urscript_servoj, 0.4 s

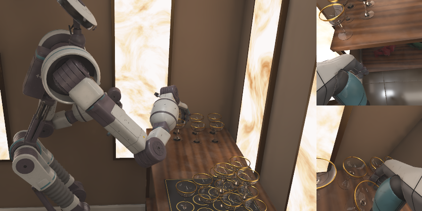R joints 64 15 -54 102 22 -80 34, 701 119 838, 0 1 -100, 90 43 1, 75, tips 21 10 154, 30 106 155, 6 105 155. L joints 5 14 4 136 24 -104 23, 365 210 747, -42 -26 -87, -89 -8 46, 119, tips 21 14 152, 30 -130 154, 6 -130 154. Torso joints 467. Base. Camera -86 -1654 1732, 32 87 -38, 94 -33 4
servoj([1.1176, 0.2656, -0.9395, 1.7800, 0.3837, -1.3937, 0.5925]) # right
rq_move(94) # right
set_thumb([0.021, 0.010, 0.154]) # right
set_index([0.030, 0.106, 0.155]) # right
set_middle([0.006, 0.105, 0.155]) # right
servoj([0.0895, 0.2476, 0.0631, 2.3811, 0.4202, -1.8107, 0.4086]) # left
rq_move(0) # left
set_thumb([0.021, 0.014, 0.152]) # left
set_index([0.030, -0.130, 0.154]) # left
set_middle([0.006, -0.130, 0.154]) # left
set_torso([0.467])
set_base([0.000, 0.000, 0.0000])

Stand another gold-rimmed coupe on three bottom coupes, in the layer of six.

servoj([1.1530, 0.3470, -0.8776, 1.9017, 0.4787, -1.4854, 0.5805]) # right
rq_move(128) # right
set_thumb([0.021, 0.020, 0.154]) # right
set_index([0.030, 0.097, 0.154]) # right
set_middle([0.006, 0.099, 0.154]) # right
servoj([0.0888, 0.2474, 0.0622, 2.3815, 0.4190, -1.8104, 0.4089]) # left
